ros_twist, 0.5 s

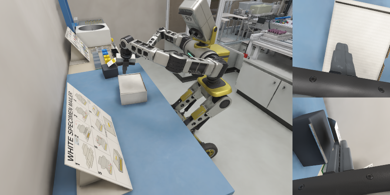R 578 -269 906, 98 18 -9, 8 2 100, 0. L 564 30 935, 16 -28 -95, -99 0 -17, 0. Base. Camera 593 960 1399, -14 -80 -59, -98 19 -3

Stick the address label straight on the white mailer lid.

right_twist: {linear: {x: -0.141, y: 0.147, z: 0.010}, angular: {x: -0.01, y: 0.00, z: -0.15}}
right_gripper: {position: 0.000}
left_twist: {linear: {x: 0.000, y: 0.000, z: 0.002}, angular: {x: 0.00, y: 0.00, z: 0.00}}
left_gripper: {position: 0.000}
cmd_vel: {linear: {x: 0.000, y: 0.000}, angular: {z: 0.000}}
